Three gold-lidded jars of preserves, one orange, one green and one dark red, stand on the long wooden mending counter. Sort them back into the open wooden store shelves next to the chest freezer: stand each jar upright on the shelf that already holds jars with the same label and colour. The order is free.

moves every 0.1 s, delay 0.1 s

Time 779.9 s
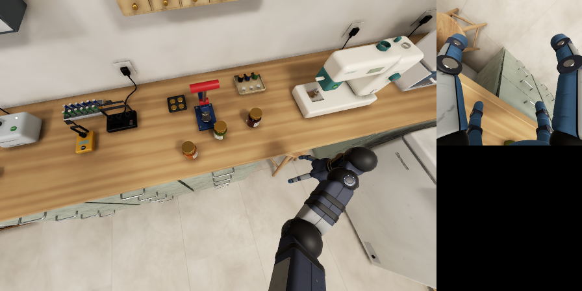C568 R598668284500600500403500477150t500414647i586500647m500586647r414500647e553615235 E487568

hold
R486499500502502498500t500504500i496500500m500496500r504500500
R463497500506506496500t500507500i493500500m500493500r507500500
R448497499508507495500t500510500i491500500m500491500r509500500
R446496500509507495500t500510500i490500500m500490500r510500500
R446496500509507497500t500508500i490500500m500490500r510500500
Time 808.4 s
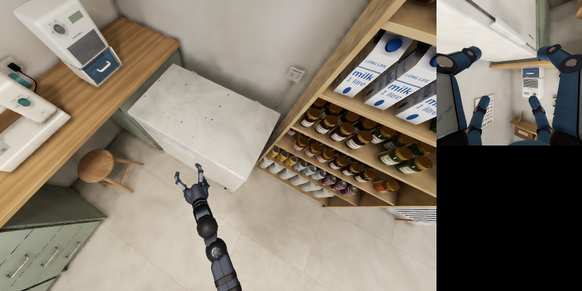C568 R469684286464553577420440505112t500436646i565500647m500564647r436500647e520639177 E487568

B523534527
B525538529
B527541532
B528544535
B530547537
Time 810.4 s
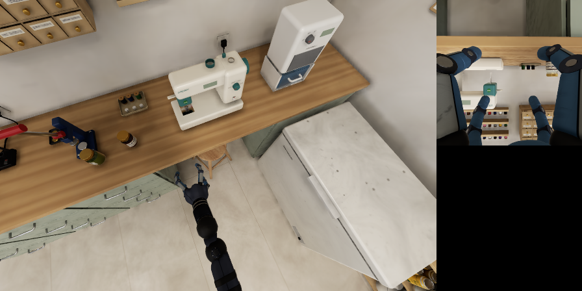C568 R469683287465553577420440505112t500436646i565500647m500564647r436500647e521639176 E487568

B534553542
B533551540
B531548537
B529544534
B527541532
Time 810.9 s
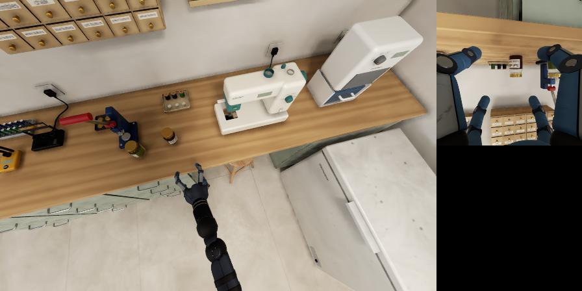C568 R469683287465553577420440505112t500436646i565500647m500564647r436500647e521639176 E487568

B525537530
B522534527
B520530524
B517526520
B514522517
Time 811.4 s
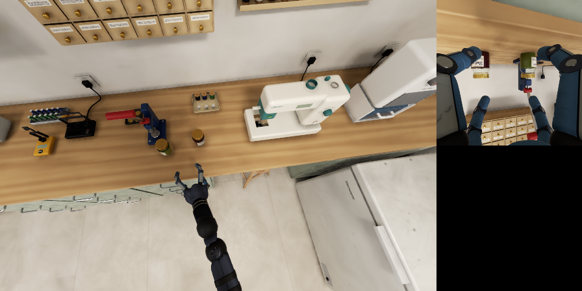C568 R469684286465553577420440505112t500436646i565500647m500564647r436500647e520639177 E487568

B512517514
B509513510
B506508507
B503504503
hold
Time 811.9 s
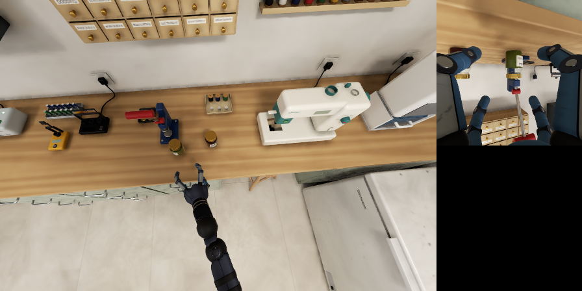C568 R469684286465553577420440505112t500436646i565500647m500564647r436500647e518639177 E487568

hold
hold
hold
R490500516
R480501532
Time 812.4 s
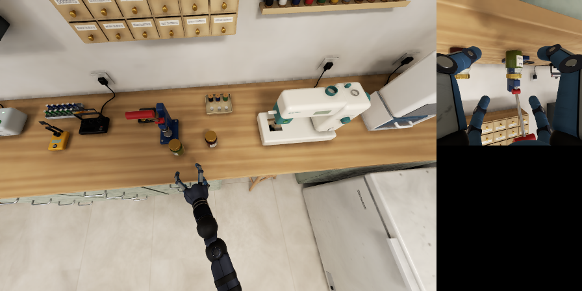C568 R469684287465553577420440505112t500436646i565500647m500564647r436500647e518639178 E487568

R475500539500499500500
R477501536
R476500537500498500500
R478500534
R487500521
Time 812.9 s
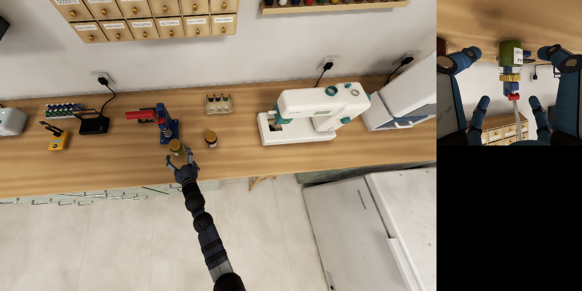C568 R456684308463553576420440503112t500436646i565500647m500564647r436500647e509640198 E487568

hold
hold
hold
R495506510
R491512519
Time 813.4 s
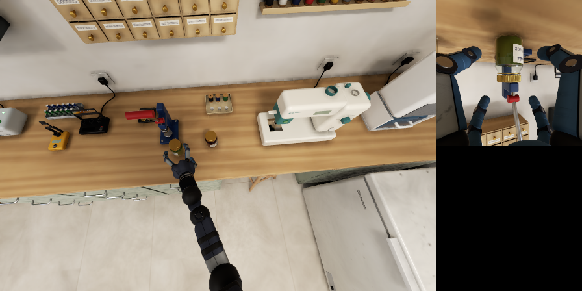C568 R453685312463553576420440503112t500436646i565500647m500564647r436500647e506639204 E487568

R490511521501500500500
R493511516502500500500
R493509514
R493508514502500501500t500502500i498500500m500498500r501500500
R493508514502500501500t500505500i495500500m500495500r505500500
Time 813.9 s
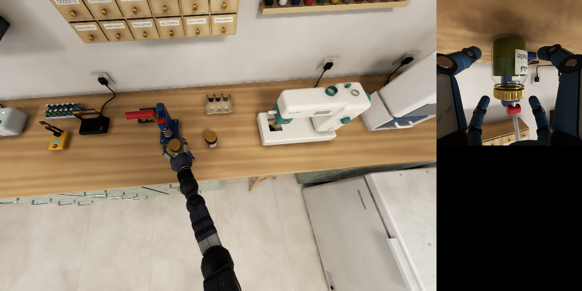C568 R449690322462551578420439501112t500436646i565500647m500564647r436500647e500636215 E487568

R494507512502500501500t500508500i491500500m500491500r508500500
R497504507t500510500i489500500m500490500r511500500
R499502502t500508500i489500500m500489500r511500500
Rt500506500i495500500m500495500r505500500
Rt500498500i495500500m500495500r505500500
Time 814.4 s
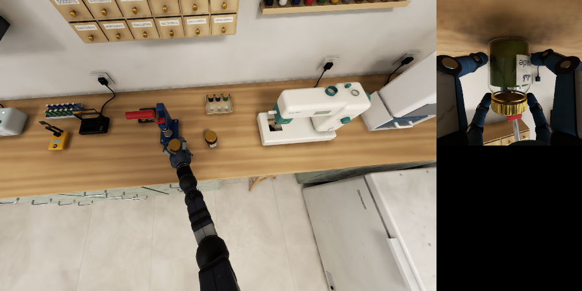C568 R446693326462548579421438500088t500448647i552500646m500551647r449500647e497633222 E487568

Rt500499500i495500500m500495500r505500500
Rt500504500
Rt500505500i501500500m500495500r505500500
Rt500505500m500495500r505500500
Rt500499500m500495500r505500500
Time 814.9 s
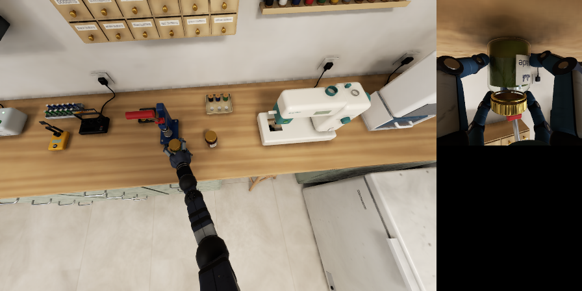C568 R447693326462548579421438500080t500449647i550501647m500545647r454500647e497633222 E487568

Rt500501500i498499500m500499500r502500500
Rt500512498i482499497m499485496r515500496
Rt500524494i467500491m499471490r530501490
Rt500530491i459500486m499461484r539501484
Ri460496486m499467487r533503487
hold
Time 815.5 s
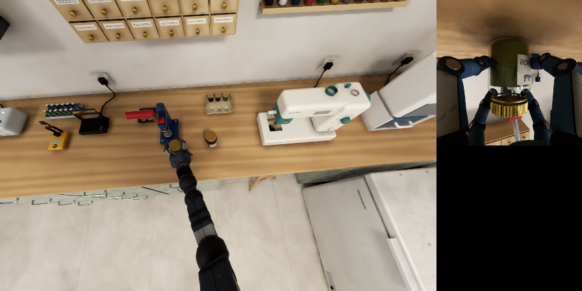C568 R447693326462549579421439500069t500453646i547504646m502538645r462498645e497633222 E487568

Ri461494486m498468487
Ri461493486
hold
R500497501500500500500
R500481500498500499500i461492486r531504487
R501463499496500498500
R500454498495500498500i462490486m493471488r528506489
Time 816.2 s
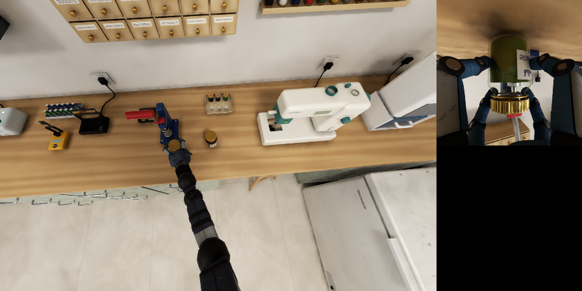C568 R447688325463552577420440502067t500454646i546503646m505536645r464497645e498633221 E487568

R501452498494500498500
R501452498494500497500i462489485m492471488r527507489
R502454497495500497500
R506461487496500498500i462488485
R512470475496500498500
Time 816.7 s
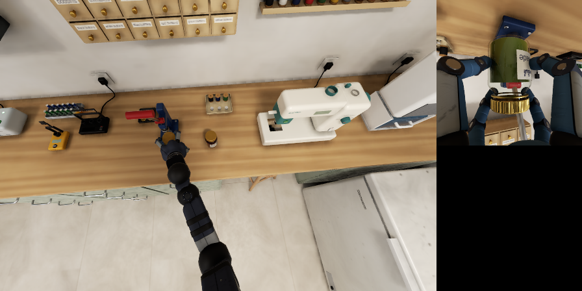C568 R448663323465562571417445508067t500454646i546503646m505536645r464497645e499634219 E487568

R518484463i462486485m491471487r527508489
R521494457
R524500453
R522499457i463487485m490471487
R513499473
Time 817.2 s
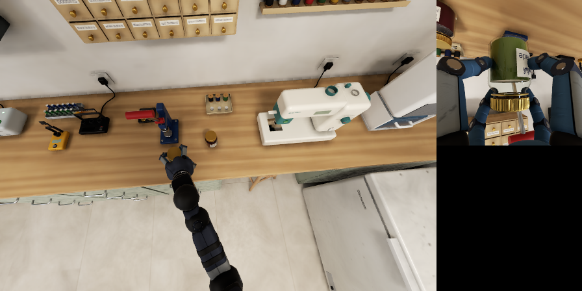C568 R459658301467565569416446510065t500455646i545502646m505536645r465497645e506639203 E487568

hold
Ri463486485m489471487r527509489
hold
hold
Ri463485484m488471487r527510489 B498497498
B495493494
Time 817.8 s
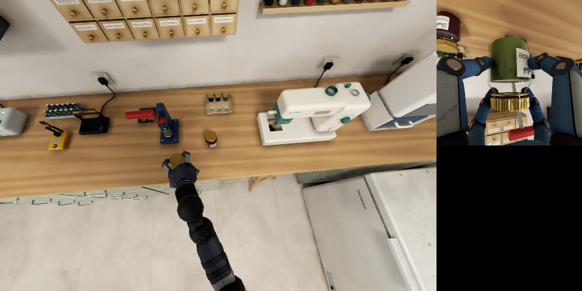C568 R461658296466564569416446510065t500455646i545501646m504536645r465497645e510640197 E487568

B492489490
Ri463484484m487471487 B489485485
B485480481
B481475478
Rt501526491i463483484m486471487r527511489 B478471474
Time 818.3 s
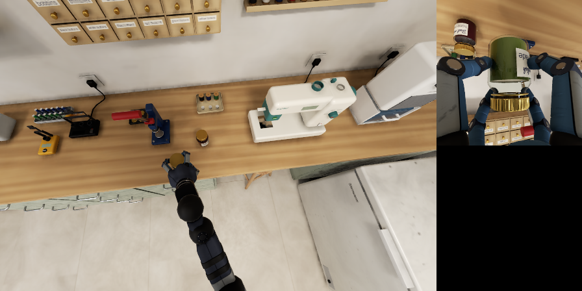C568 R461658296466564569416446510065t500455646i545501646m504536645r464497645e510640197 E487568

B476468470
B473464467
B470461464
Rt501527491m485471487r527512489 B467458460
B465455457
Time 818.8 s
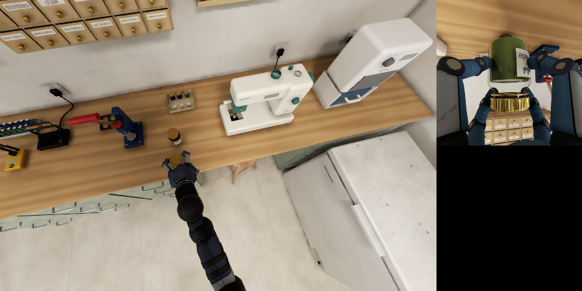C568 R461658296466564569416446510065t500454646i545501646m504536645r464497645e510640197 E487568

Rt501527491i463482483m484471487 B463452455
B461450454
B460448452
B458447450
B457445448
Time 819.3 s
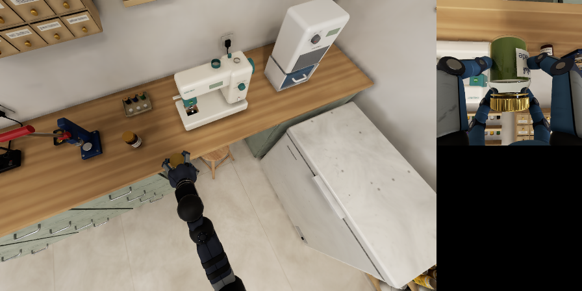C568 R461658296466565569416446510065t500455646i544500646m503536645r464497645e510640197 E487568

B456444447
Rt501527491m483471486r527513489 B455444447
B455444447
B455443446
B456444447
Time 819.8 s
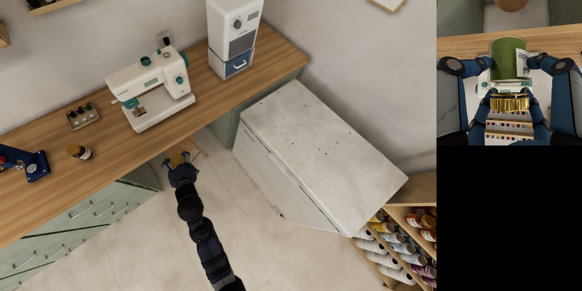C568 R461658296466565569416446510065t500455646i544500646m503536645r464497645e510640197 E487568

Rt501527491m483471486 B456445448
Rt501527491r527514489 B457446449
Rt501526491 B458447450
Rt501527491i464482484 B460448452
Rt501527491m482471486 B462451454
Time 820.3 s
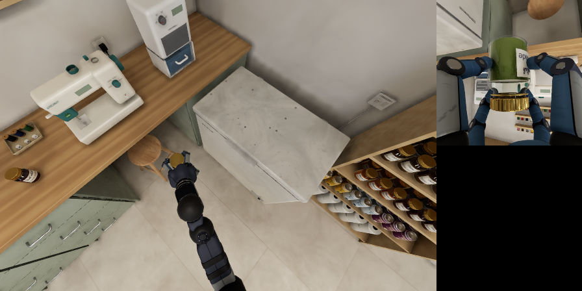C568 R461658296466565569416446510065t500455646i544500646m503536645r464497645e510640197 E487568

Rt501527491 B464453456
Rt501526491 B466456459
Rt501526491 B468459461
Rt501526491 B471462464
Rt501526491r527515489 B474466468
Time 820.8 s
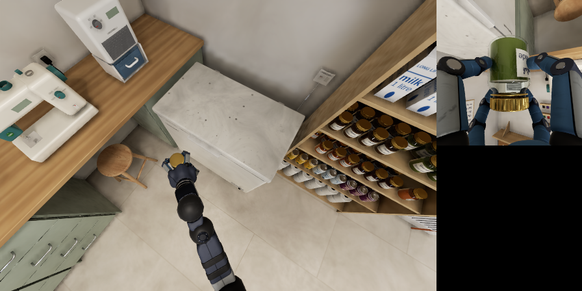C568 R461658296466565569416446510065t500455646i544500646m502536645r464497645e510640197 E487568

Rt501527491m482471486 B477469472
Rt501526491 B480473475
Rt501526491 B483477479
Rt501526491 B486482483
Rt501526491 B490486487
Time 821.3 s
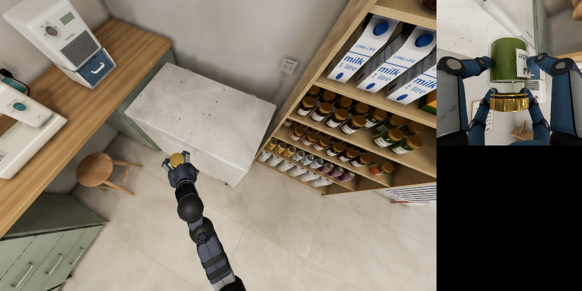C568 R461658296466564569416446510065t500455646i544500646m502536645r464497645e510640197 E487568

Rt501526492 B493490491
Rt501526492m481471486 B496495496
Rt501526491r527516489 B499497497
R500498500t501526491 B502494492
Rt501526491 B504486483
